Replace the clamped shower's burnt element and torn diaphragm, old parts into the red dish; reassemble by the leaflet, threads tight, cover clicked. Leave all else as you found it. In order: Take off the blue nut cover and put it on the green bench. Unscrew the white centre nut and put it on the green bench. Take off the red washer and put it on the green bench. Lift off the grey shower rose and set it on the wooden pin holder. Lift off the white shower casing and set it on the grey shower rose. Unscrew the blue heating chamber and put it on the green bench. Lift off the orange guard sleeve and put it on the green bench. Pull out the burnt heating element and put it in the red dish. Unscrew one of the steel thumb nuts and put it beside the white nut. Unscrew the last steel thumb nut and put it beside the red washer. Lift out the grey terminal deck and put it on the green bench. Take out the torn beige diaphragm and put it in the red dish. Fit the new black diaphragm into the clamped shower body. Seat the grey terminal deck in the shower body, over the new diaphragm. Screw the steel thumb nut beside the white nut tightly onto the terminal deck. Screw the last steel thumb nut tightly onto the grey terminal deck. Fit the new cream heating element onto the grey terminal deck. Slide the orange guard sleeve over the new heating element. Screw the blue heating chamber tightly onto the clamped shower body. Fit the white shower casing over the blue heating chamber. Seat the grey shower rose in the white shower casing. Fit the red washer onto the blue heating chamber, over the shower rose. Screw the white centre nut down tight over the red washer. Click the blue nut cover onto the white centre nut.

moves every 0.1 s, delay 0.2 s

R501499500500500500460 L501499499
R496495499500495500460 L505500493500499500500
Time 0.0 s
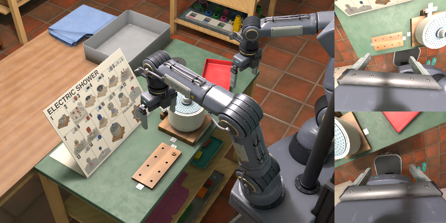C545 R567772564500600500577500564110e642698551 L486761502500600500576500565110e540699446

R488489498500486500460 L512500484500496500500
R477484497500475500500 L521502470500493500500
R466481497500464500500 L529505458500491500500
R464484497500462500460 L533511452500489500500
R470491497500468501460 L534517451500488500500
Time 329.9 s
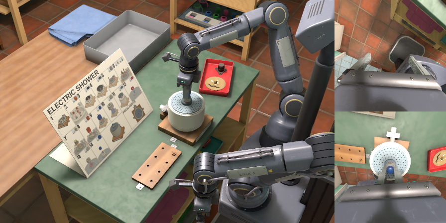C545 R512779550500600500537500593019e584706574 L519795431500600500515500599110e591710422

R501498500
hold
hold
R501499500
hold
hold
hold
R501499500500500500511
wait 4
R501500500
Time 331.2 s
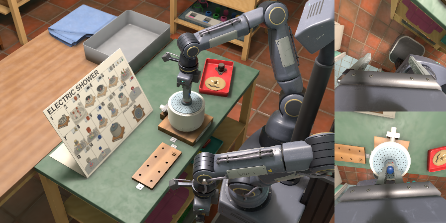C545 R512779550500600500537500593030e585706574 L518795431500600500515500599110e591710422

R501496500
R501485500
R505472502500500501520
R515461508
R528460516500500500500
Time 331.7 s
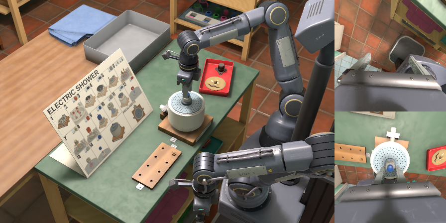C545 R512775550500600500537500593030e585705574 L518795431500600500515500599110e591710422

R541465524
R549476528
R549488527
R543498524
R530509517
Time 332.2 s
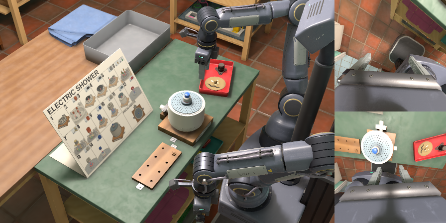C545 R533758562499600500537500593050e610700572 L519795431500600500515500599110e591710423

R517512510
R507508505
R502502501
hold
hold
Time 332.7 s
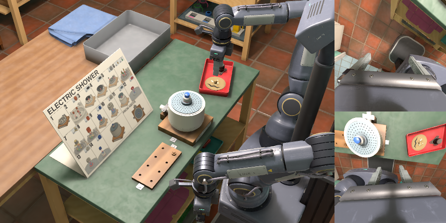C545 R541761567500600500537500593050e619699569 L519795431500600500515500599110e591710422

hold
hold
hold
hold
hold
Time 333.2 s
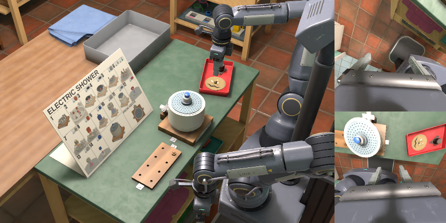C545 R541761567500600500537500593050e619699569 L519795431500600500515500599110e591710422

hold
hold
hold
hold
hold
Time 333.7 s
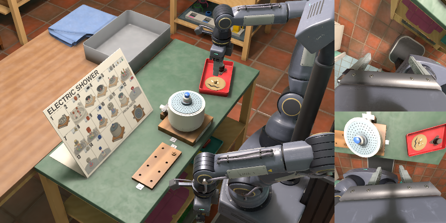C545 R541761567500600500537500593050e619699569 L519795431500600500515500599110e591710422

done
